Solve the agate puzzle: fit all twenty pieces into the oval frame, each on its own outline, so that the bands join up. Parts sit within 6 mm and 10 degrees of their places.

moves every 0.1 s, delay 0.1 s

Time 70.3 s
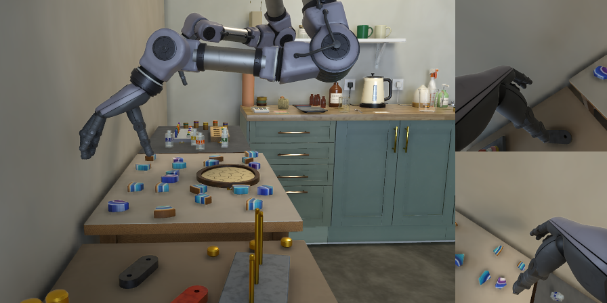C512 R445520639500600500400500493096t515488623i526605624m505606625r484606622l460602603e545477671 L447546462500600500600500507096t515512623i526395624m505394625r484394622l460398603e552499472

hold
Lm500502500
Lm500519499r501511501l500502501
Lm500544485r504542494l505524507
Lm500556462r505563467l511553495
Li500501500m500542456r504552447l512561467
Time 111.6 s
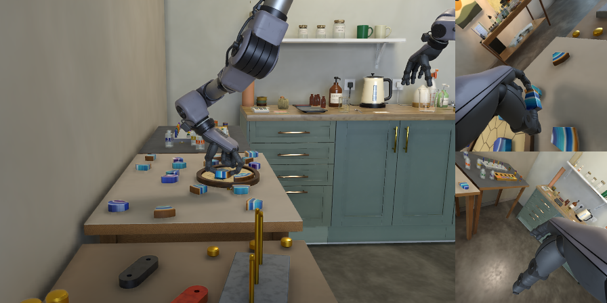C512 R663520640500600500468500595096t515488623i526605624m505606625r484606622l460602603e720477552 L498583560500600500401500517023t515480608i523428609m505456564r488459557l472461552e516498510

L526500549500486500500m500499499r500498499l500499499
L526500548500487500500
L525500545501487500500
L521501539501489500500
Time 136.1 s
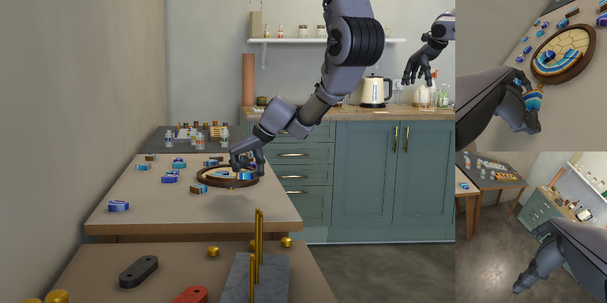C512 R663520640500600500468500595096t515488623i526605624m505606625r484606622l460602603e720477552 L512583555500600500585500448022t515479608i523428610m505456564r488459557l473461552e564494480

L493499548500523500500
L493499548500523500500
L493500548500523500500
L494500547500522500500
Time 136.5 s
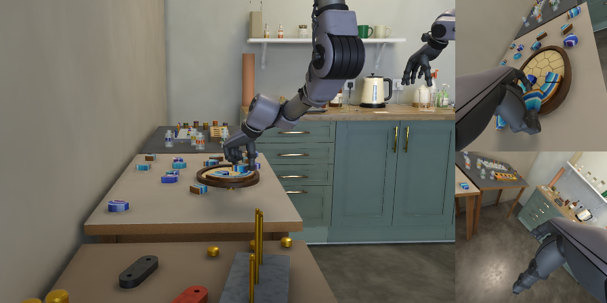C512 R663520640500600500468500595096t515488623i526605624m505606625r484606622l460602603e720477552 L509583576500600500563500422022t515479608i523428610m505455563r488457556l472461551e558501493

L494499548500523500500
L494499547500522500500
L494500547500522500500
L493501548500522500500
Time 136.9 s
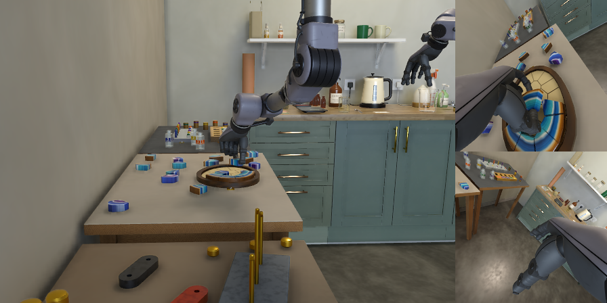C512 R663520640500600500468500595096t515488623i526605624m505606625r484606622l460602603e720477552 L506583597500600500534500406022t515479608i523428610m505455563r488457556l472461551e550505509

L494503544500521500500
L495505540500519500500
L496507529500514500500
L497507519501509500500
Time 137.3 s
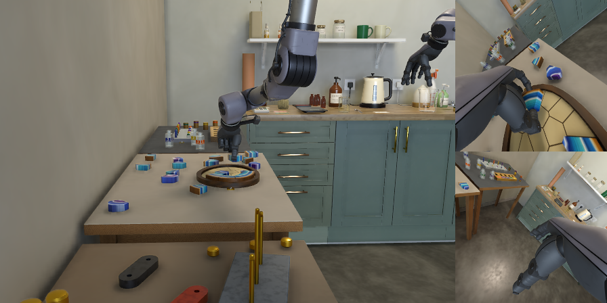C512 R663520640500600500468500595096t515488623i526605624m505606625r484606622l460602603e720477551 L503585616500600499504499400022t515479608i523428610m505455563r488457556l472461551e540505528

L499505508
L500502502500501500500
L500500500
hold
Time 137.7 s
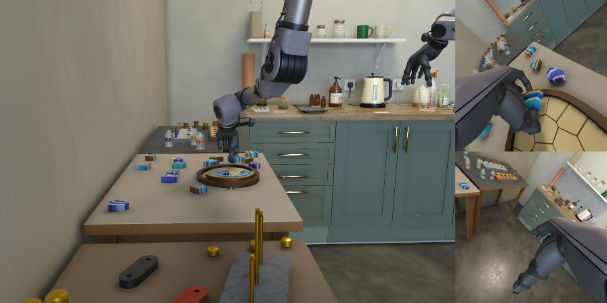C512 R663520640500600500468500595096t515488623i526605624m505606625r484606622l460602603e720477552 L502587621500600500495500400022t515479608i523428610m505455563r488457556l472461551e537504535

hold
hold
L500501499
L501502499500501500500
L501504499
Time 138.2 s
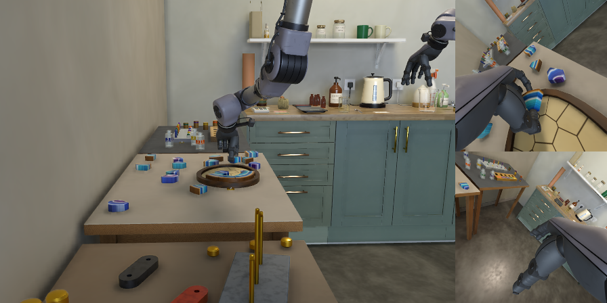C512 R663520640500600500468500595096t515488623i526605624m505606625r484606622l460602603e720477552 L502587621500600500495500400022t515479608i523428610m505455563r488457556l472461551e537504535

L500504500
L500505500
L500505499
L500505500
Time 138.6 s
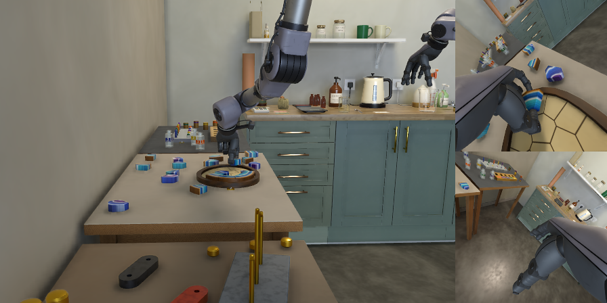C512 R663520640500600500468500595096t515488623i526605624m505606625r484606622l460602603e720477552 L502589621500600500494500400022t515479608i523428610m505455563r488457556l472461551e536504536

L500505500
L500505500
L500506500
L500504500
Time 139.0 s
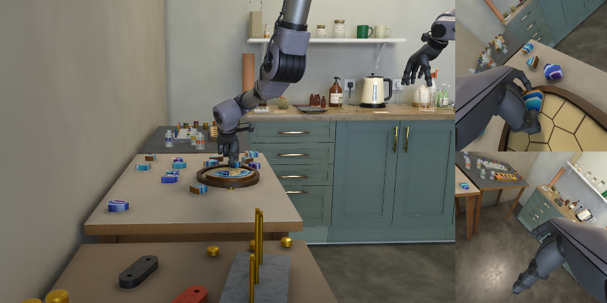C512 R663520640500600500468500595096t515488623i526605624m505606625r484606622l460602603e720477552 L502592621500600500494500400022t515479608i523428610m505455563r488457556l472461551e536504537

hold
L500500500
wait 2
L500501500t501496499i499505498
Lt500499500i500501500
L500501500t500501500i500499500
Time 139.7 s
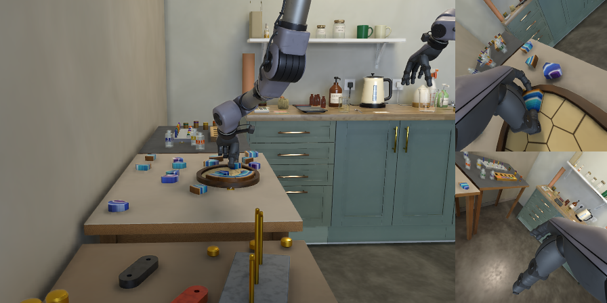C512 R663520640500600500468500595096t515488623i526605624m505606625r484606622l460602603e720477552 L502593621500600500494500400022t515479608i523428609m505455563r488457556l472461551e536504538

hold
Lt500501500i500498501
Li500498501
L500499500t500503500i500495501
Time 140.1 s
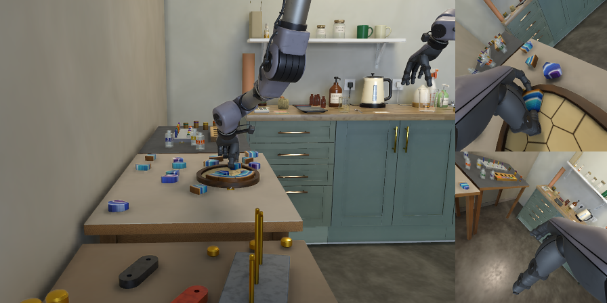C512 R663520640500600500468500595096t515488623i526605624m505606625r484606622l460602603e720477552 L502593621500600500494500400024t514481609i523428609m505455563r488457556l472461551e536504538

L500498500t500504499i500494501
L500495500t500503499i500495500
L499492501500499500500t501500500i500499500m500501505r500502504l500501503
L496488505500493500500t501501501m500500506r500501505l500502505
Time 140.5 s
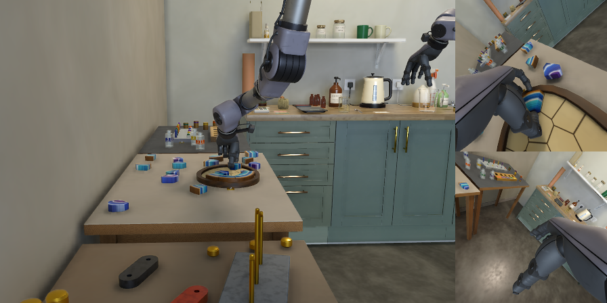C512 R663520640500600500468500595096t515488623i526605624m505606625r484606622l460602603e720477552 L502592621500600500494500400030t514484608i524422610m505455563r488457556l472461551e536504537

L491485509500484500500m500500507r500501505l501502505
L485487515500474500500m500500506r500501506l500501505
L481491518500469500500m500501505
L485495517500474500500r500501504
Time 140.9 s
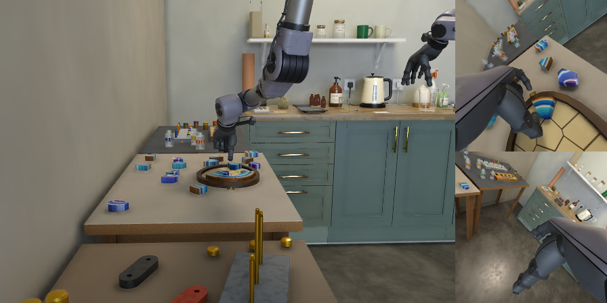C512 R663520640500600500468500595096t515488623i526605624m505606625r484606622l460602603e720477552 L498586625500600500518500402031t515485609i524423610m505456571r488459562l473463557e538504538

L490498512500482501500m500500502r500501502l500500501
L496500505500491501500
hold
hold
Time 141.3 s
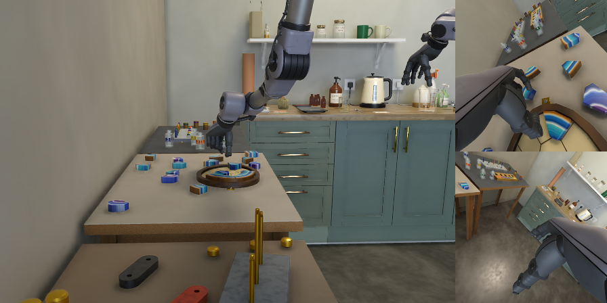C512 R663520640500600500468500595096t515488623i526605624m505606625r484606622l460602603e720477552 L493585630500600500545500411030t515485609i524423610m505456574r489460566l473463559e540503544

hold
B504500495
B513499482
B525498464
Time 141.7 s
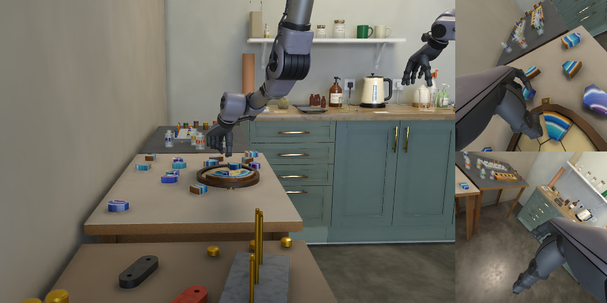C512 R663521640500600500468500595096t515488623i526605624m505606625r484606622l460602603e720477552 L494585630500600500544500410030t515485609i524423610m505456574r489460566l473463559e540503545

L500499503 B536497449
B542497441
B542497441
B536498450
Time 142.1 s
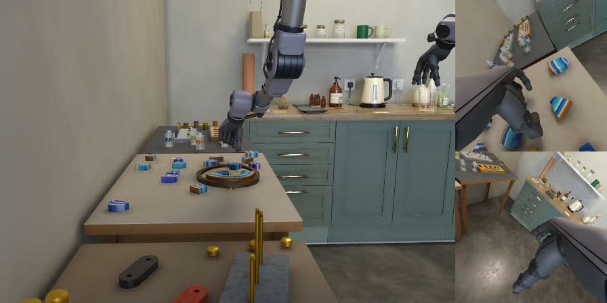C512 R675520645500600500482500598096t515488623i526605624m505606625r484606622l460602603e719477549 L505585659500600500532500405030t515485609i524423610m505456574r489460566l473463559e539503568

B525498465
B511499483
hold
L499501498
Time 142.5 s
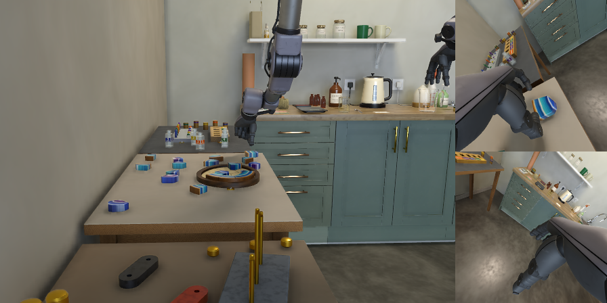C512 R685520648500600500493500600096t515488623i526605624m505606625r484606622l460602603e717477548 L518585681500600500521500402030t515485609i524423610m505456574r489460566l473463559e541503586

hold
hold
hold
L501506500
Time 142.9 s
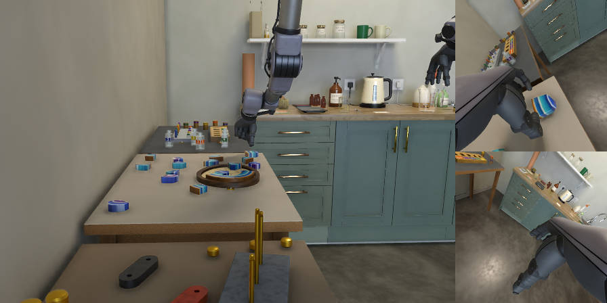C512 R684520648500600500493500600096t515488623i526605624m505606625r484606622l460602603e717477547 L518585680500600500521500402030t515485609i524423610m505456574r489460566l473463559e541503586

L503513500500501500500
L503517501
L502519500500501500500
L501515500
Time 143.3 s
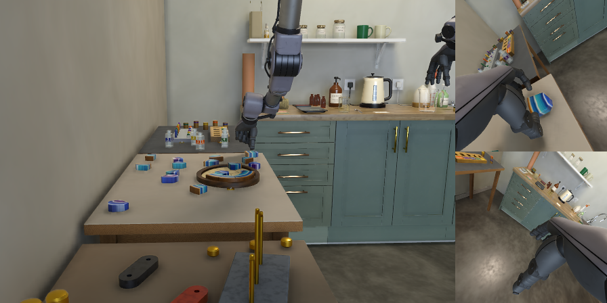C512 R684520648500600500493500600096t515488623i526605624m505606625r484606622l460602603e717477547 L518590680500600500520500402030t515485609i524423610m505456574r489460566l473463559e541502589

L501511500t500498500i500501500
L500506500t500495500i499505500
hold
L499501500i499505500
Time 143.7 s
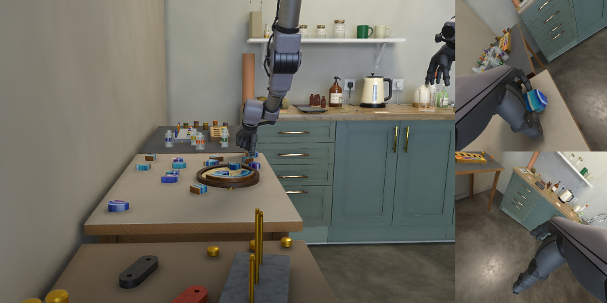C512 R684520648500600500493500600096t515488623i526605624m505606625r484606622l460602603e717477547 L519595681500600500519500402028t515483609i524424610m505456574r489460566l473463559e541500594

Lt500497500
Lt501497499i500503499m500500499
Lt501494498i500506497m500500497r500500497l500500498
Lt501492498i500508497
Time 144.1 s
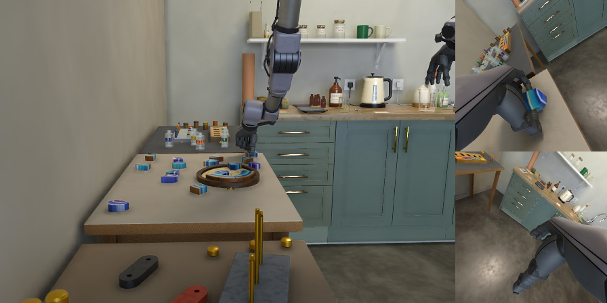C512 R684520648500600500493500600096t515488623i526605624m505606625r484606622l460602603e717477547 L519595681500600500519500402023t515481609i523428610m505456574r489460566l473463559e541500594

L500498500m500500497r500500497l500500497
L500492500t500491498i499509497m500500497r500500497
L499486499t501491498m500500497l500500498
L496481492500502500500m500500497r500500497l500500498
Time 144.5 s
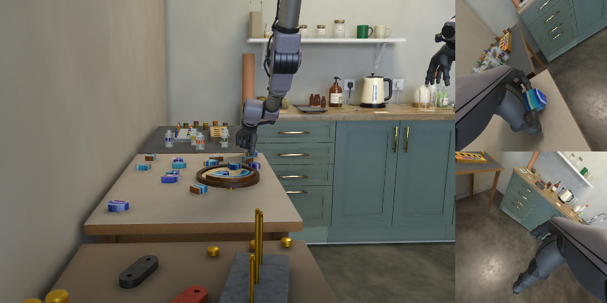C512 R684520648500600500493500600096t515488623i526605624m505606625r484606622l460602603e717477547 L519594681500600500519500402022t515480609i523428609m505456570r489460562l473463556e541500593

L491478483500505500500m500500497r500499497l500500498
L485481470500509500500
L481485462500513500500m500500497r500499497l500499498
L478491456500515500500
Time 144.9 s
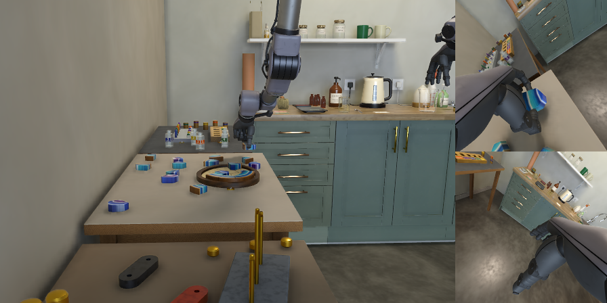C512 R684520648500600500493500600096t515488623i526605624m505606625r484606622l460602603e717477548 L515585673500600500512500401022t515479609i523428610m505456567r488459559l473463554e538504578

L476497453500515499500
L476500453500515499500m500499498r500499499l500499498
L475500453500515500500
L476500454500515500500
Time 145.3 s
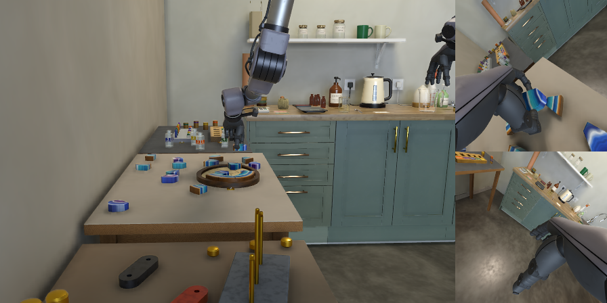C512 R684520648500600500493500600096t515488623i526605624m505606625r484606622l460602603e717477548 L506583653499600500489500401022t515479609i523428610m505456564r488459556l473462552e525504558

L476501452499515499500
L475501452499515499500r500499500l500499500
L475502454500515500500
L477504457500514500500
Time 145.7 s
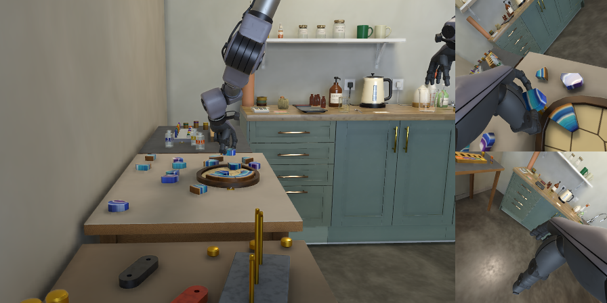C512 R684520648500600500493500600096t515488623i526605624m505606625r484606622l460602603e717477548 L496583632500600500467500406023t515479609i523428610m505455563r488458556l472461551e508496543

L480506461500512499500
L485507471500509499500
L489508482499505500500
L495506492499503500500
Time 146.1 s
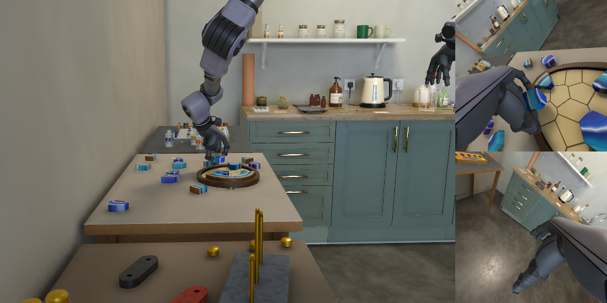C512 R684521648500600500493500600096t515488623i526605624m505606625r484606622l460602603e717477548 L487586615500600501450500413023t515479609i523428610m505455563r488457556l472460551e497487536

hold
hold
hold
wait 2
L500500499
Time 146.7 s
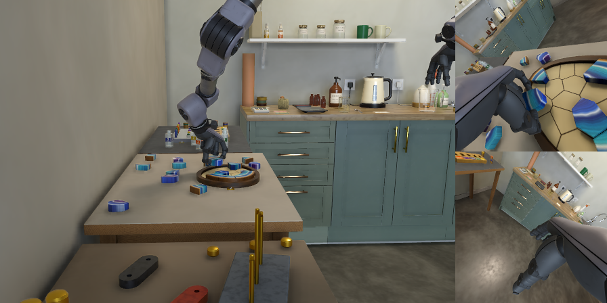C512 R684520648500600500493500600096t515488623i526605624m505606625r484606622l460602603e717477547 L486587613500600500448500414023t515479609i523428610m505455563r488457556l472460551e496487537

hold
hold
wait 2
L500501499500499500500
L500502498
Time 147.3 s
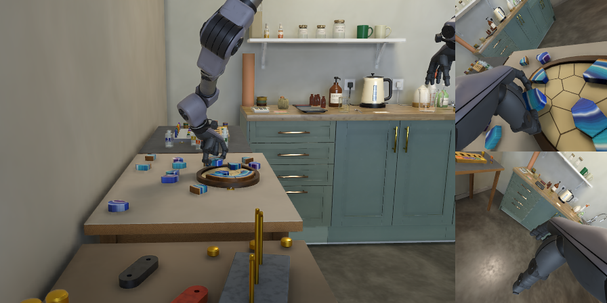C512 R684520648500600500493500600096t515488623i526605624m505606625r484606622l460602603e717477547 L486587613500600500448500414023t515479609i523428610m505455563r488457556l472460551e496487537

L500504498500499500500
L500505500
L500505501
L500505500
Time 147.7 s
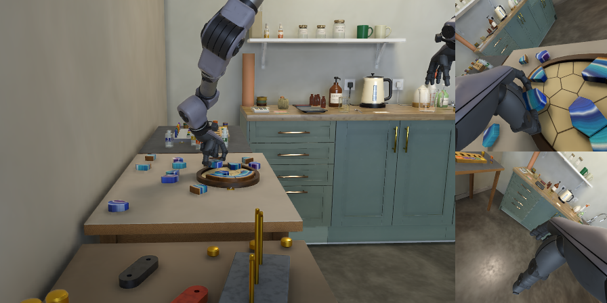C512 R684520648500600500493500600096t515488623i526605624m505606625r484606622l460602603e717477547 L486589612500600500450500414023t515479609i523428610m505455563r488457556l472460551e497488537

L500505499
L500505500
L500505501
L500505500
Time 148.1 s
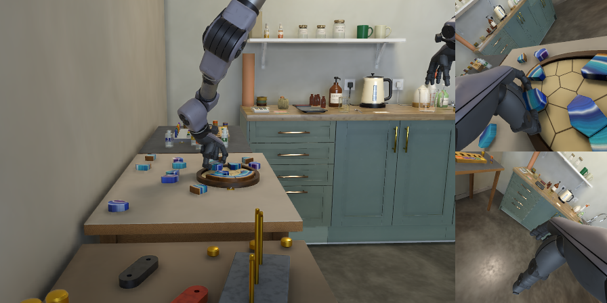C512 R684520648500600500493500600096t515488623i526605624m505606625r484606622l460602603e717477547 L486591612500600500449500414023t515479609i523428610m505455563r488457556l472460551e498489539

L500503500
hold
hold
hold
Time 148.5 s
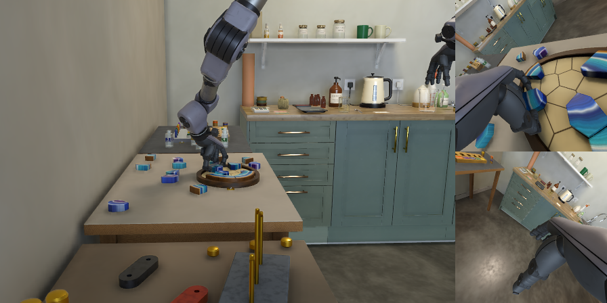C512 R684520648500600500493500600096t515488623i526605624m505606625r484606622l460602603e717477547 L486593612500600500449500414023t515479609i523428610m505455563r488457556l472460551e499490540

L500500500t501496499i499505499
L500501500t499500500i500501500
Lt500501500i500499500
hold
Lt500501500i500499500
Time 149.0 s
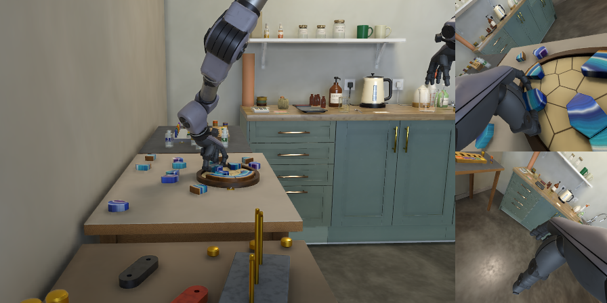C512 R684520648500600500493500600096t515488623i526605624m505606625r484606622l460602603e717477547 L486593613500600500449500414025t514481609i523427610m505455563r488457556l472460551e499490540

Li500499500
L500499500t500504500i500496500
L499497500
L499494500m500501503r500501502l500501502
L501491500500501500500t501500500i500500499m500501506r500502506l500501504
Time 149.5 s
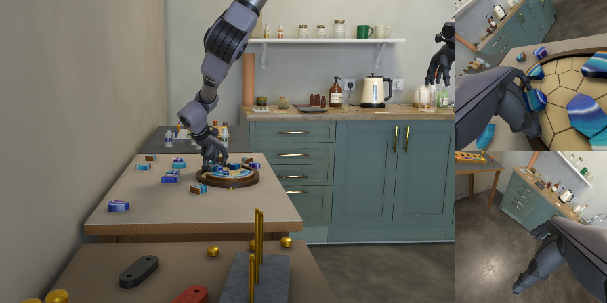C512 R684520648500600500493500600096t515488623i526605624m505606625r484606622l460602603e717477547 L486593613500600500449500414030t514484609i524423610m505455563r488457556l472460551e499490540

L506488502500506500500i500501500r500503507l501502505
L511486505500512500500m500500506r500502506l500502505
L518487510500521500500m500500506r500501504l500501504
L524490513500528500500r500500503l500500503
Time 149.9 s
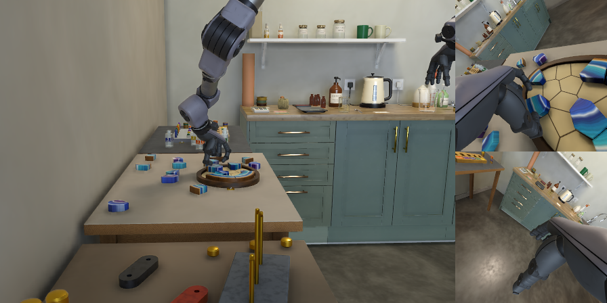C512 R684520648500600500493500600096t515488623i526605624m505606625r484606622l460602603e717477547 L490587614499600500438499421029t515484609i524424610m505456570r489460563l473463557e497488539

L529495516500532500500
L530498516500534499500
L530500516499534499500
L530500516499535500500
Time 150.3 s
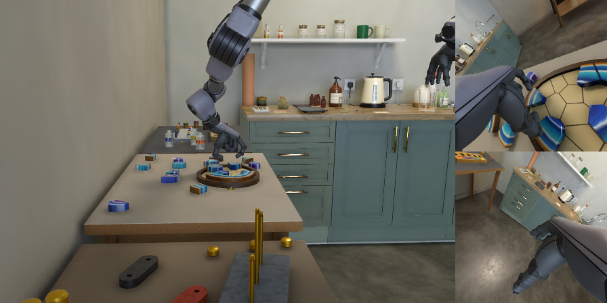C512 R684520648500600500493500600096t515488623i526605624m505606625r484606622l460602603e717477547 L500585620499600501412500453029t515484609i524424610m505456574r489460566l473462559e502493548

L531501516499534500500
L531501516499534500500
L529502515500532500500
L526503514500529500500
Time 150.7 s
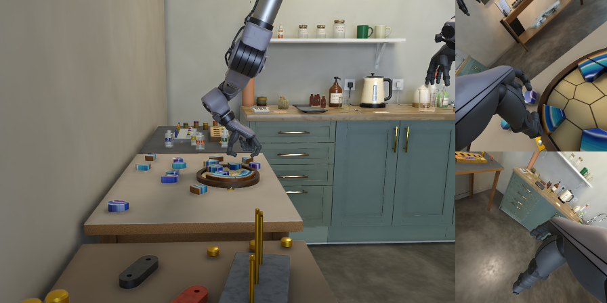C512 R684520648500600500493500600096t515488623i526605624m505606625r484606622l460602603e717477547 L513585627500600500400500504029t515484609i524424610m505456574r489460566l473462559e514501565

L519504510499522500500
L512504507499514500500
L506503503499507500500
hold
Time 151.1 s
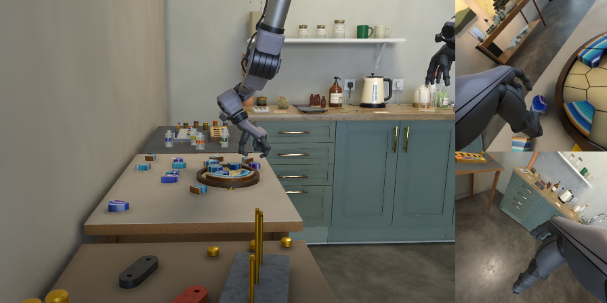C512 R684520648500600500493500600096t515488623i526605624m505606625r484606622l460602603e717477547 L521587632500600500407500537029t515484609i524424610m505456574r489460566l473462559e525502578

hold
hold
L500505499
L500511499
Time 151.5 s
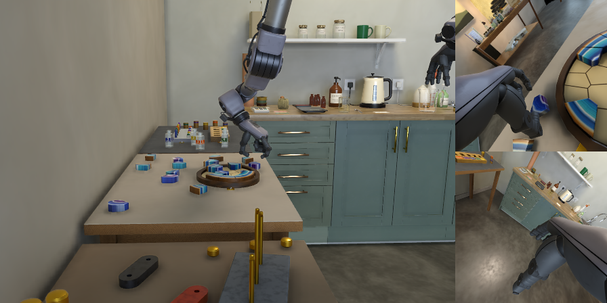C512 R684520648500600500493500600096t515488623i526605624m505606625r484606622l460602603e717477547 L522587632500600500408500539029t515484609i524424610m505456574r489460566l473462559e526502579

L500514499
L500515500
L500512500
L500508500t500499500i500502500
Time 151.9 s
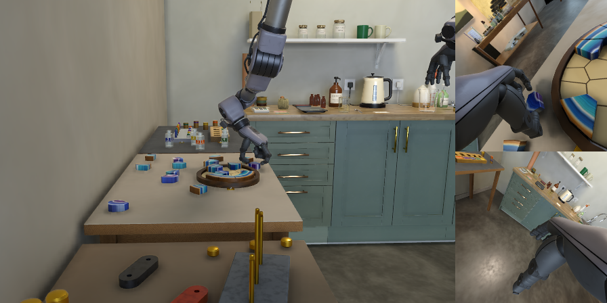C512 R684520648500600500493500600096t515488623i526605624m505606625r484606622l460602603e717477547 L522594632500600500408500538029t515484609i524424610m505456574r489460566l473462559e527501584

L500504500t500496500i499505500
L500502500
Lt500494500i499505500
Lt500495500i499505500
